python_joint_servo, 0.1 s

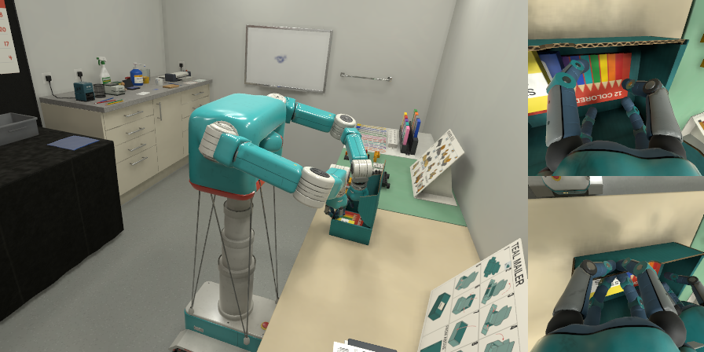R joints 77 24 -85 96 77 -58 46, 394 44 844, 1 34 -94, 75 62 24, 2, tips 0 -9 122, 9 0 123, 0 7 123, -7 0 122. L joints 76 30 -84 86 74 -91 23, 466 146 834, 2 29 -96, -66 73 20, 62, tips 0 20 123, 55 0 126, 0 -55 126, -21 0 123. Torso joints 449. Base. Camera 474 -1134 1511, -28 87 -41, 94 33 5
right.servo_j([1.344, 0.425, -1.475, 1.668, 1.344, -1.007, 0.807])
right.gripper.move(0.002)
right.move_thumb(0.000, -0.009, 0.122)
right.move_index(0.009, 0.000, 0.123)
right.move_middle(0.000, 0.007, 0.123)
right.move_ring(-0.007, 0.000, 0.122)
left.servo_j([1.327, 0.525, -1.463, 1.497, 1.290, -1.581, 0.406])
left.gripper.move(0.062)
left.move_thumb(0.000, 0.020, 0.123)
left.move_index(0.055, 0.000, 0.126)
left.move_middle(0.000, -0.055, 0.126)
left.move_ring(-0.021, 0.000, 0.123)
torso.move(0.449)
base.move(0.000, 0.000, 0.000)

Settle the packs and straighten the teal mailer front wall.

right.gripper.move(0.000)
right.move_thumb(0.000, -0.001, 0.118)
right.move_index(-0.006, 0.002, 0.114)
right.move_middle(0.000, -0.010, 0.112)
right.move_ring(0.008, 0.002, 0.113)
left.servo_j([1.324, 0.521, -1.465, 1.494, 1.288, -1.579, 0.407])
left.gripper.move(0.068)
left.move_thumb(0.000, 0.020, 0.124)
left.move_index(0.062, 0.000, 0.125)
left.move_middle(0.000, -0.062, 0.125)
